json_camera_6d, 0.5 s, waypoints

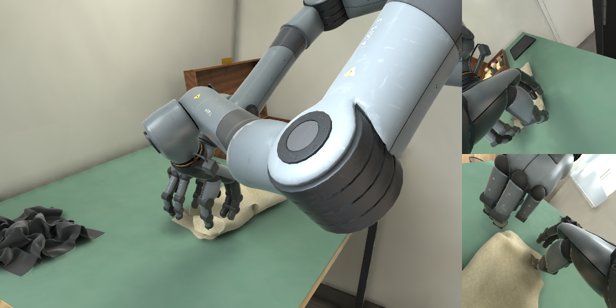R -86 111 871, -4 95 32, -66 21 -72, 40, tips 14 35 123, 28 91 125, 6 91 125, -14 43 56. L -23 121 772, -3 94 34, -65 24 -72, 36, tips 17 -20 124, 26 -73 124, 6 -73 125, -13 -40 67. Base. Camera 1224, 4 -94 -34
{"right": {"position": [-0.086, 0.111, 0.871], "rotation": [0.748, 0.242, -0.619, -0.663, 0.213, -0.718], "gripper": 0.040, "thumb": [0.014, 0.035, 0.123], "index": [0.028, 0.091, 0.125], "middle": [0.006, 0.091, 0.125], "ring": [-0.014, 0.043, 0.056]}, "left": {"position": [-0.023, 0.121, 0.772], "rotation": [0.762, 0.239, -0.602, -0.647, 0.245, -0.722], "gripper": 0.036, "thumb": [0.017, -0.020, 0.124], "index": [0.026, -0.073, 0.124], "middle": [0.006, -0.073, 0.125], "ring": [-0.013, -0.040, 0.067]}, "base": [0.000, 0.000, 0.000]}

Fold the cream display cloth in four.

{"right": {"position": [-0.080, 0.120, 0.888], "rotation": [0.748, 0.246, -0.617, -0.664, 0.256, -0.703], "gripper": 0.040, "thumb": [0.015, 0.035, 0.124], "index": [0.028, 0.090, 0.125], "middle": [0.006, 0.091, 0.125], "ring": [-0.013, 0.043, 0.056]}, "left": {"position": [-0.024, 0.121, 0.772], "rotation": [0.762, 0.239, -0.602, -0.647, 0.244, -0.722], "gripper": 0.036, "thumb": [0.017, -0.020, 0.124], "index": [0.026, -0.073, 0.124], "middle": [0.006, -0.073, 0.125], "ring": [-0.013, -0.040, 0.067]}, "base": [0.000, 0.000, 0.000]}
